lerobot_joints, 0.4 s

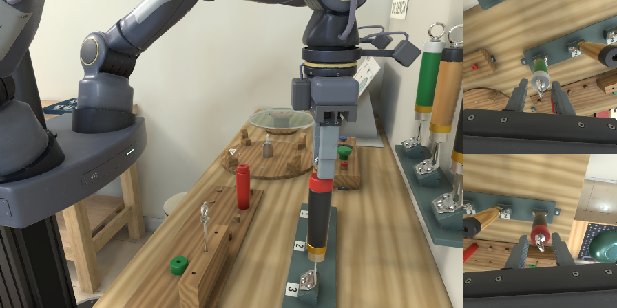R joints 1 55 19 53 -35 80 7, 632 -177 229, 0 0 -100, 20 -98 0, 37. L joints -16 61 3 46 -22 80 -3, 632 64 229, 0 0 -100, -43 -90 0, 37. Torso joints 579. Base. Camera 637 -640 421, -26 89 -37, 96 27 -3
{"right_j1.pos": 1.2, "right_j2.pos": 54.9, "right_j3.pos": 18.7, "right_j4.pos": 52.5, "right_j5.pos": -35.5, "right_j6.pos": 80.0, "right_j7.pos": 6.6, "right_grip.pos": 33, "left_j1.pos": -15.8, "left_j2.pos": 61.1, "left_j3.pos": 2.9, "left_j4.pos": 45.8, "left_j5.pos": -22.0, "left_j6.pos": 80.0, "left_j7.pos": -3.2, "left_grip.pos": 33, "t1.pos": 578.7, "forward.pos": 0.0, "left.pos": 0.0, "turn_left.pos": 0.0}

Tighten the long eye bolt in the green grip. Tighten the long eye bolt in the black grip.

{"right_j1.pos": 4.7, "right_j2.pos": 56.4, "right_j3.pos": 27.6, "right_j4.pos": 51.7, "right_j5.pos": -42.5, "right_j6.pos": 82.8, "right_j7.pos": -43.1, "right_grip.pos": 33, "left_j1.pos": -18.9, "left_j2.pos": 61.4, "left_j3.pos": -5.4, "left_j4.pos": 45.4, "left_j5.pos": -14.8, "left_j6.pos": 79.4, "left_j7.pos": 45.4, "left_grip.pos": 33, "t1.pos": 578.2, "forward.pos": -0.1, "left.pos": -0.1, "turn_left.pos": 0.0}
